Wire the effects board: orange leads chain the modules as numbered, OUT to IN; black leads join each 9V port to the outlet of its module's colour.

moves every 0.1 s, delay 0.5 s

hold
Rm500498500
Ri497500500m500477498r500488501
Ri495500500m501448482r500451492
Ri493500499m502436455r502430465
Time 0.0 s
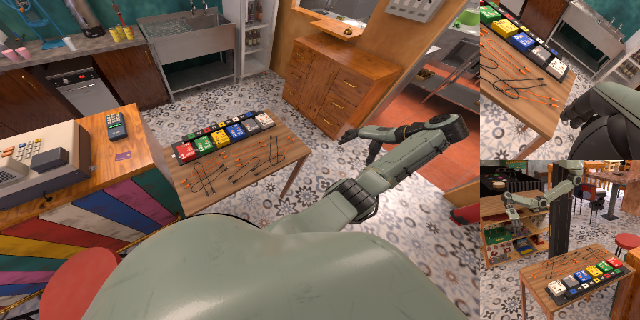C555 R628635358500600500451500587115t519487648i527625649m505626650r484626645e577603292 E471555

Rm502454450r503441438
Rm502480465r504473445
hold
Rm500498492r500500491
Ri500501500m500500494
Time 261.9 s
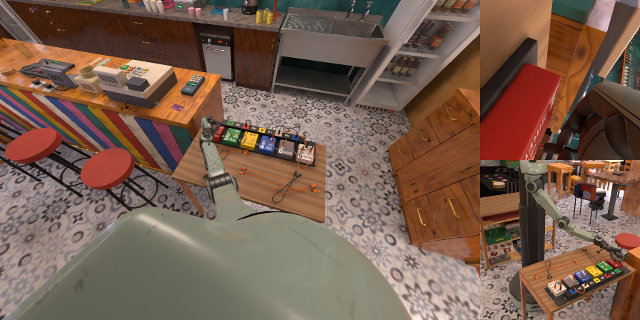C556 R465682447556533576419499559000t516546627i524569631m508554576r486551567e487634311 E538557

Rt504487503i497511501m500500507r500500506
R500499500t502494501i499504500m500501504
R498498499t500499500m500501502
Rt499502499i500498500
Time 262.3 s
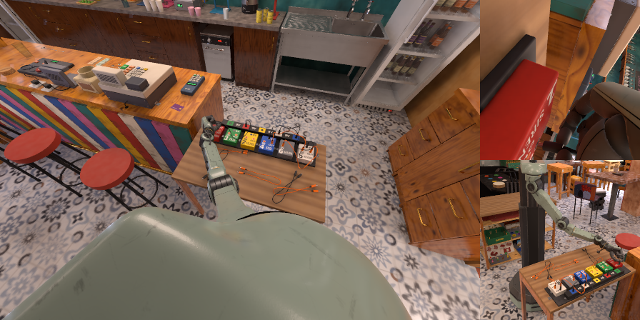C556 R466682446556534576419500559000t519545626i526570630m508554581r487549572e488635309 E538557

hold
hold
R500499498t500501500i500499500
R498496496t500504500i500496500
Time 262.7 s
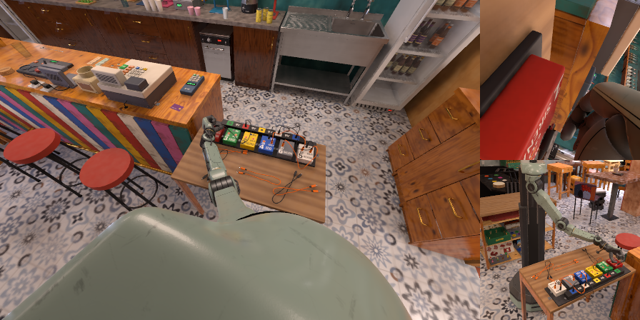C557 R466683445556534576420501559016t523531629i523581630m508552590r487549579e488636307 E538557

R496490493499500501500
R494486491497500503500t500501499i500498499
R495483492495500504500t501509496i502491495m500500497r500500497
R497481494494500505500t500500501i500499500m499500500r500499500
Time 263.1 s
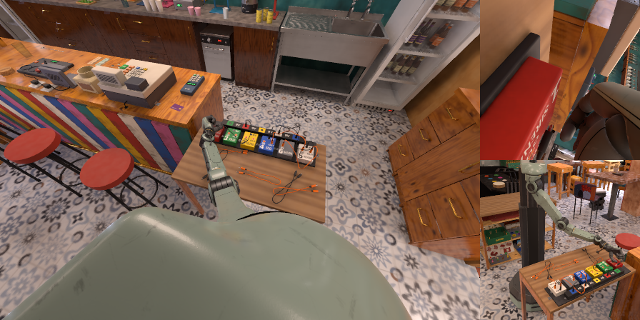C557 R466682445556534576420501559013t522533628i523579630m508553590r487549580e488636307 E538557

R497481496493500506500t500502499i500496499m500500499r500500499
R497481496492500506500t501508497i501491497m500500497r500501498
R498479496489502508500t500498501i500503502m500500501r500500501
R500478497485506512500i499506503
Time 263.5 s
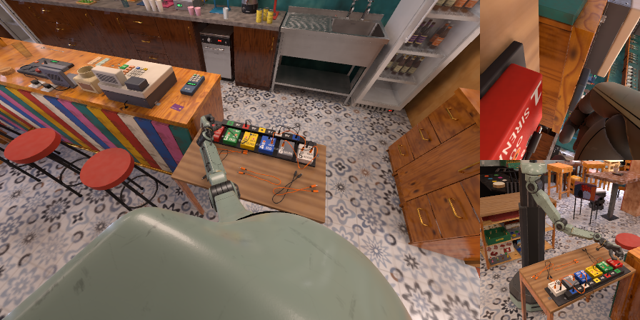C557 R464678442555538575420500559008t522537628i524576630m508553590r487549580e488639304 E538557

R503482499483511515500
R507492501483516516500
R510500502484519517500
R511503502485520518500
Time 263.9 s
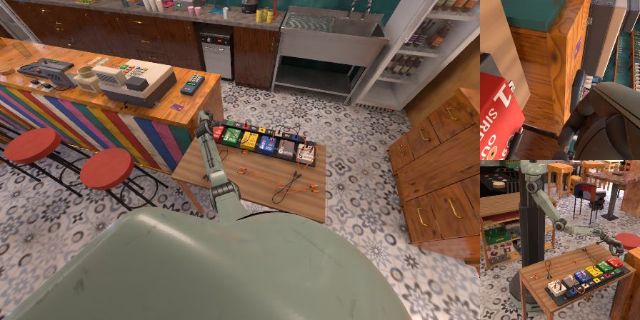C557 R463670440551551569420500559000t523544626i525567627m508553587r487549577e489640303 E538557

R512504502487519519500
R513504502489519519500
R514504501490520520500
R514504501491520521500
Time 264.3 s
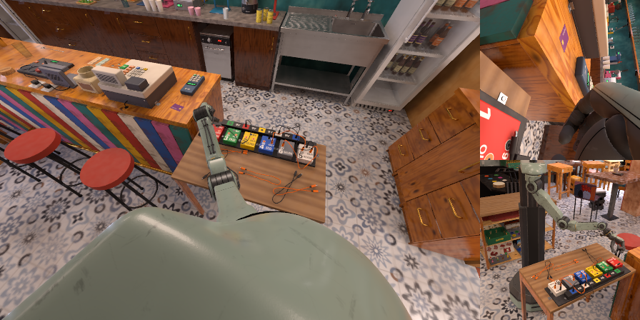C557 R464665438547576544432500573007t522538629i524575631m508553590r487548580e488633311 E538557

R514505500493519522500
R514505499495519522500
R514506498497520522500
R514507498499520522500
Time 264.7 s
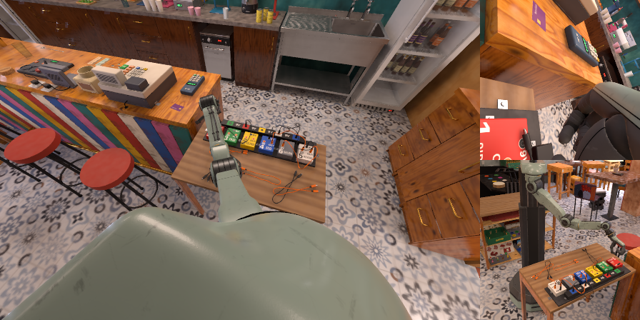C557 R469668438531594515457499590008t522537629i524575631m508553590r487548580e490624320 E538557

R514507498500519522500
R514507498502518521500
R511506497502515517500
R507505497502511512500
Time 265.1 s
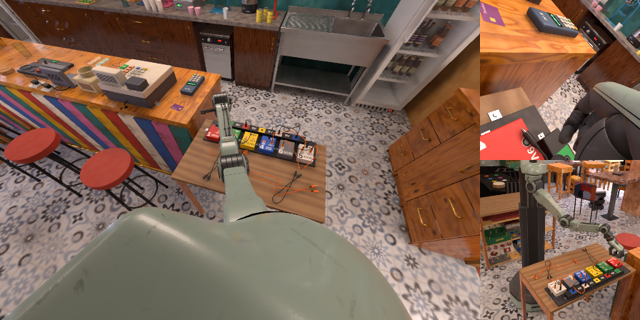C557 R473671437500600500487500599008t522537629i524575631m508553590r487548580e496622323 E538557

R504502499502506507500
hold
hold
hold
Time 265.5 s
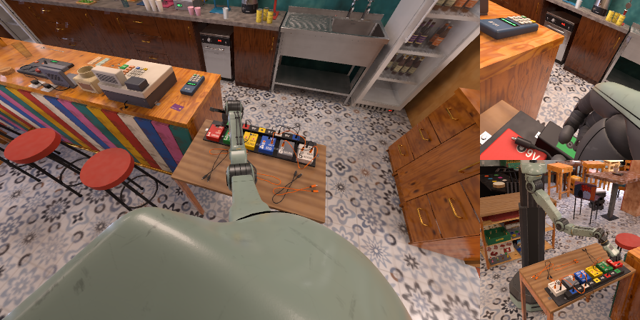C557 R478673436468595505516499599008t522537629i524575631m508553590r487548580e504629318 E538557

R496503502500500500500
R492507504
R487512508
R482515512500501500500
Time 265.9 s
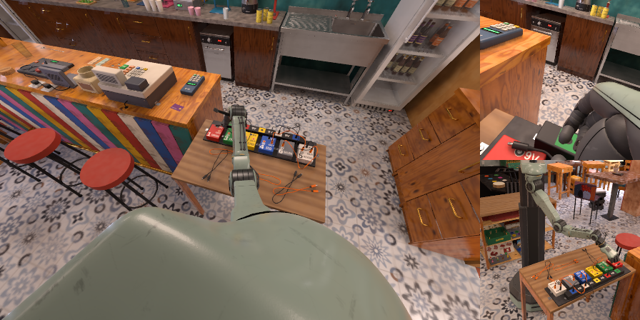C557 R479674436460591510523499597008t522537629i524575631m508553590r487548580e506633315 E538557

R480517514
R480518513
R485516510500501500500
R490514506
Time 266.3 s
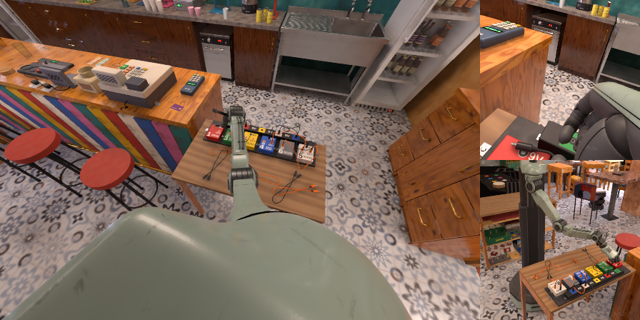C556 R477676438460591510523500597008t522537629i524575631m508553590r487548580e505632316 E538557

R495512503
R499510501
R501508500
R501505500
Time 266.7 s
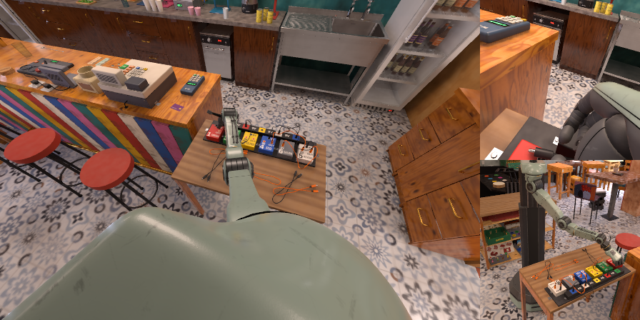C557 R468684443460591510524500597008t522537629i524575631m508553590r487548580e501624322 E538557

hold
hold
Rt500503500i500498500
Rt500506500i501495500
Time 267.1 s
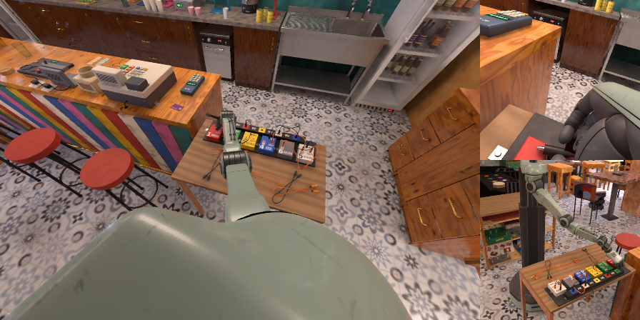C557 R466689444460591510524500597008t522537629i524575631m508553590r487548580e499619326 E538557

hold
Ri500495500
Ri500495500
Rt500498500i500499499
Rt500501498i501497497m500500498r500501498
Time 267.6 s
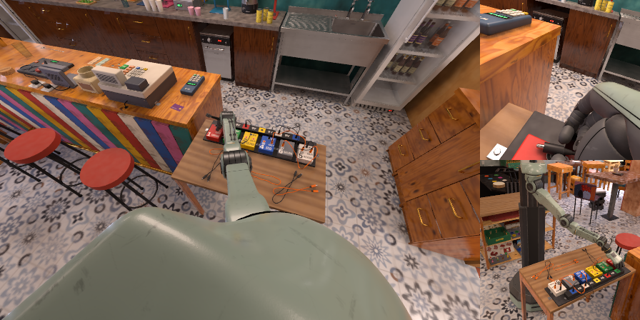C557 R467690445460591510524500597006t523539629i524574631m508553590r487548580e499619326 E538557

Rt500504497i501496497m500500496r500500496
Ri501495497
Rt501506498i501495498m500500496r500500496
Rm500500496r500500497
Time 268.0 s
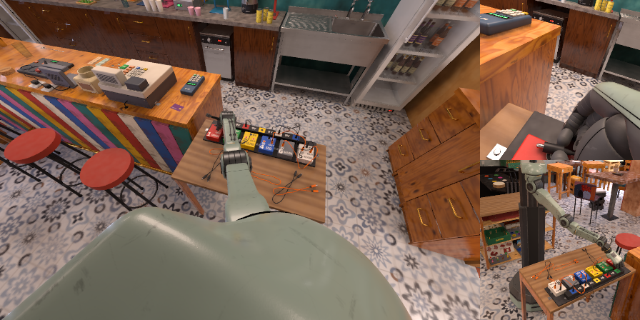C557 R467690445460591510525500597000t523542629i524569632m508552590r487548580e499619326 E538557

Rm500500496r500500497
Rt500506497i500494498m500500496r500501497
R500499500m500500496r500501497
R500496500t500507497i501494498m500500496r500501497
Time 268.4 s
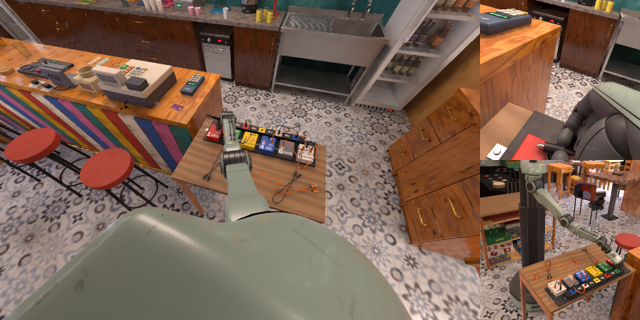C557 R467690444460591510524500597000t522542628i525568629m508553586r487548576e499619326 E538557

R500491500500500499500m500500497r500501497
R499485500500499497500i501493497m500501497
R498481500499497495500r500501498
R498483500498493489500
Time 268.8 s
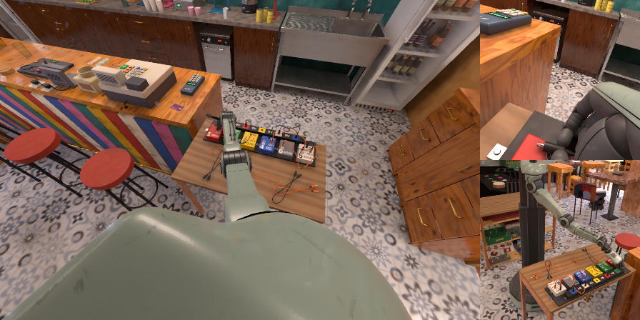C557 R467690445460591510524500597000t523543628i525568630m508553581r487549572e499619326 E538557

R497486501498489482500
R495488502499486477500
R495490502500485475500
R495491500502484475500
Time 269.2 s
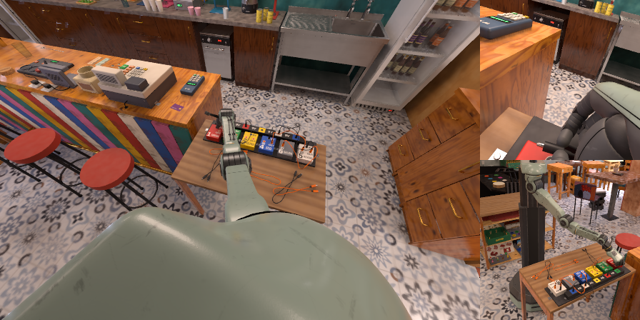C557 R466685445463592510523499597000t522543628i524568630m508553576r487550568e498620325 E538557

R495492499504484475500
R495492499505484475500
R495492500506484475500
R496494499508484476500
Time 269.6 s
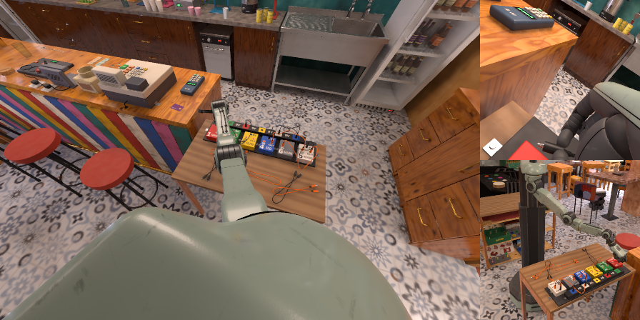C557 R466680445490599504505497600000t522543628i524568631m508554576r487551568e494614328 E538557

R496495498509484477500
R498495497510484477500
R498494497512483478500
R499495497513483479500
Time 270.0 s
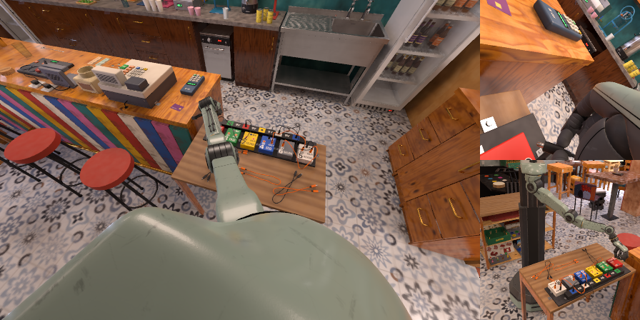C557 R466676445526596512479493597000t522543628i524568631m508554576r487551567e487611328 E538557

R499496497513483480500
R499497497514484481500
R500497497514485483500
R501498498511488488500
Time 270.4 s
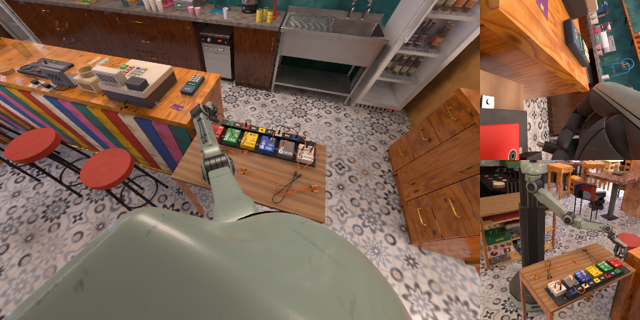C557 R465672446552578535452492588000t522543628i524568631m508554576r487551567e483620321 E538557

R502499499508493492500
R501499500504497496500
hold
hold
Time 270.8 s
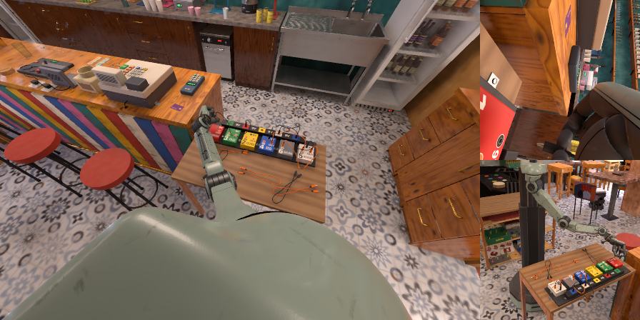C557 R465669446559551563430493571000t522543628i524568631m508554576r487551567e485632311 E538557

hold
R500506499
R500512499
R501519498
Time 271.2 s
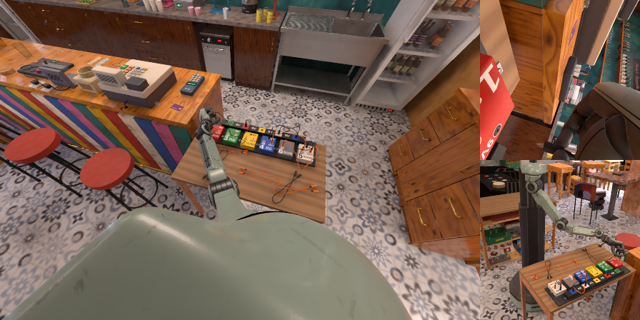C557 R465668446557538573423494563000t522543628i524568631m508554576r487551567e488638306 E538557

R501522499501499500500
R501521499
R500517499
R500513499
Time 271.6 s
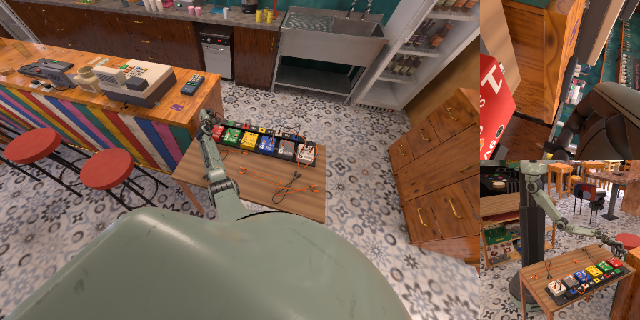C557 R465670446557539573423494563000t522543628i524568631m508554576r487551567e488637306 E538557

R500510499
R500506500
R500504500
hold
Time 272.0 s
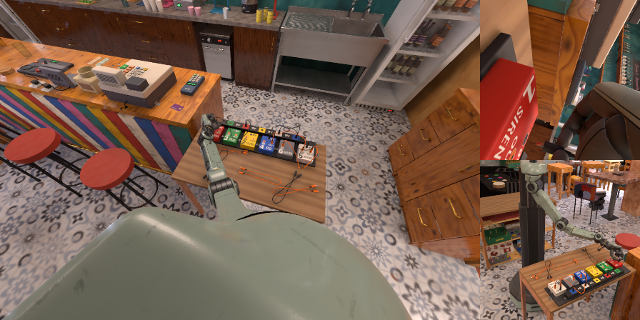C557 R466679445556538574422494563000t522543628i524568631m508554576r487551567e488637306 E538557

hold
hold
Rt503513493i503487493m500500501r500500501
Rt504521488i504480488m500500502
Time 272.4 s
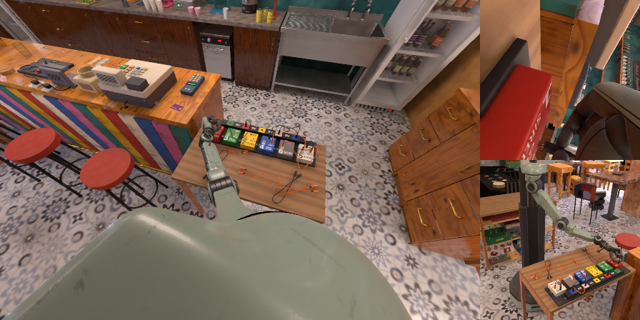C556 R465682445556538574422494563000t522543628i524568631m508554576r487551567e488636307 E538557

Rt504525485i504477484m500500501
Rt504525485i503477484r500501500
R501502500i504476484m500500499r500501499
R500504500
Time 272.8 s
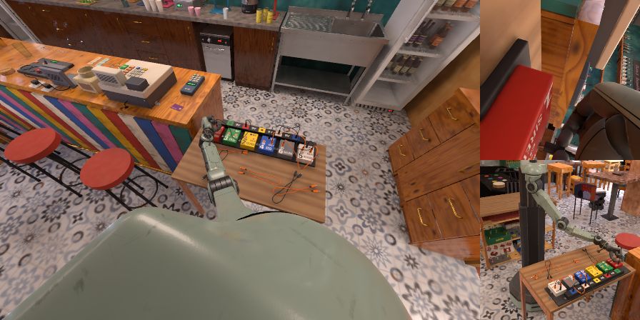C556 R465682445556538574422494562000t522543628i524568631m508554576r487551568e487636308 E538557

R500506500i505476483
R501509499
R501511499
R501513499
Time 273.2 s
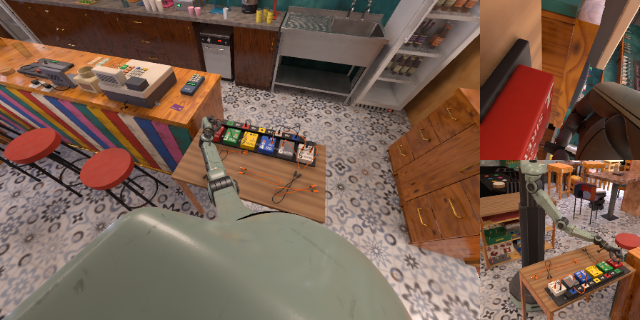C556 R465683445556538574422494562000t522544628i525568631m508554577r487551568e487636308 E538557

R501512500
R501512499
hold
hold
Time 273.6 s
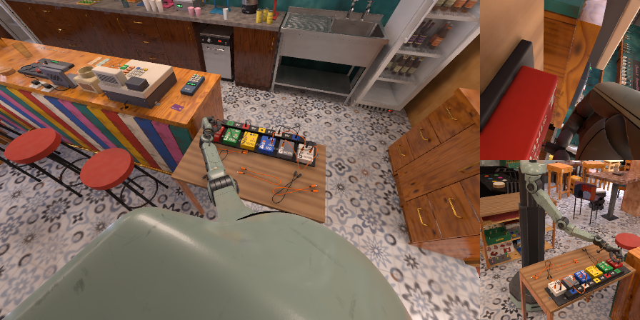C556 R465684446556537574422493562000t521544628i524568632m508554576r487552567e487636309 E538557

R502509500t504519490i504481488
R502506500t501507497i501493496
R501503499t500499500i500500501
R501501499i500501500
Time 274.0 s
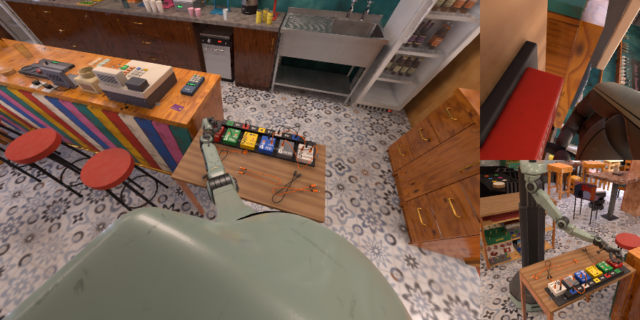C556 R465685446556537574422493562000t520544628i524568631m508554576r487552567e486635310 E538557

R502500500t501499500i500501500
Rt501499500i500501500
Rt500497500i499503500
R501499500t501492500i499509499m500499504r500499503
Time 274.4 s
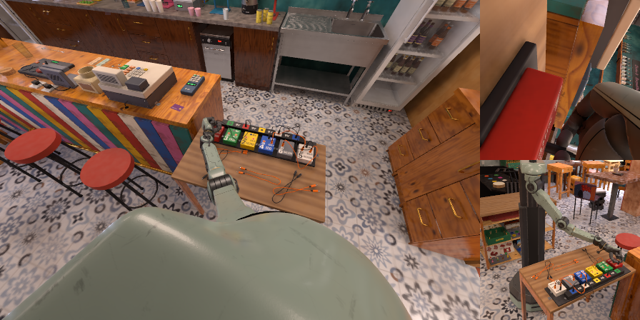C556 R465685445556538574422493562000t520544628i524568632m508554576r487552567e487635309 E538557

Rt501490501i498513498m500499508r500499506
Rt502493501i499508499m500498509r500499506
Rt501498501i500502500m500500507r500499507
Rt501500500m500500505r500499506
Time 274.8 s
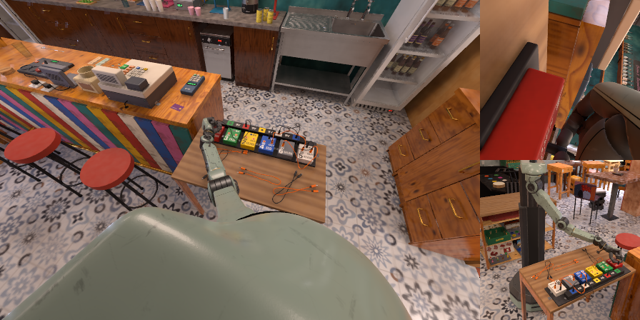C556 R466685445556538574422494562000t520542628i524569632m508554576r487552567e487636308 E538557

Rt500502500m500501504r500498505
R498498498t500504500i500496500
R496495496t500503499i500497499m500500501
R494489494499501501500t501510496i501490496m500500497r500500498
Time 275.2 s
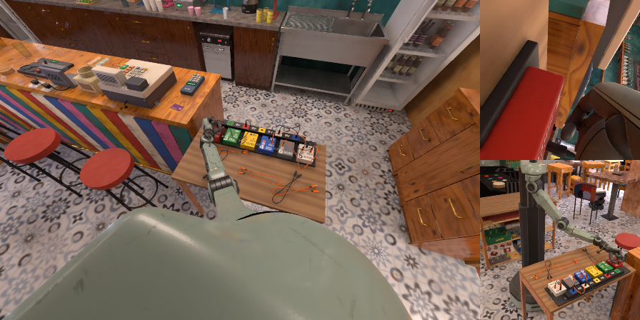C557 R466685445556538574422494563014t522533629i523581630m508552585r487550573e487636308 E538557

R492484493497502503500t501500500i500498500m500500501r500500501
R493481494494503505500t501502499i501496499m500500499r500500499
R495479495492504506500t499494502i499503502m500500502r500500501
R495478496491504506500t499498501
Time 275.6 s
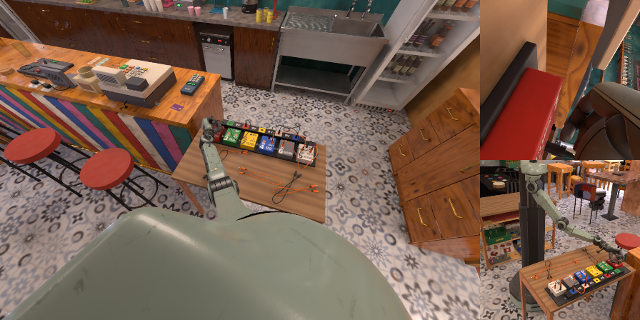C557 R465684444556538574422494563010t522536629i523578631m508553589r487548579e487636307 E538557

R496478494490504507500r500500501
R499479485488507510500
R502483474485511513500
R507493462486513514500
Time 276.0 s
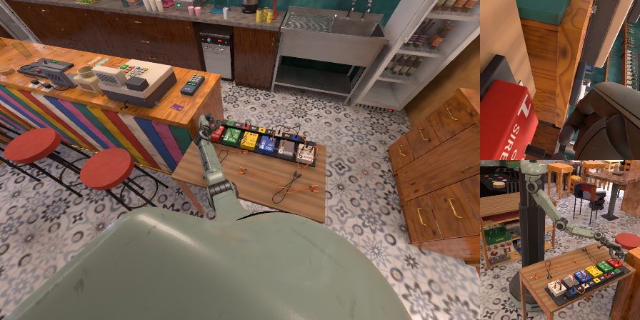C557 R462677441556545569425494566004t523539627i524573629m508552589r487548579e487638304 E538557

R512503453487515513500
R515510449488516513500
R515511449489516513500
R516512449490516514500
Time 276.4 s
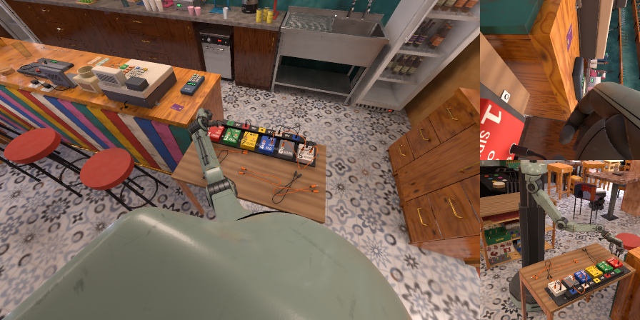C557 R461669435554564555432496573008t522537629i524575630m508552590r487548580e486638305 E538557

R517511449490516514500
R517512448490515514500
R516512448491515515500
R516512450492515515500
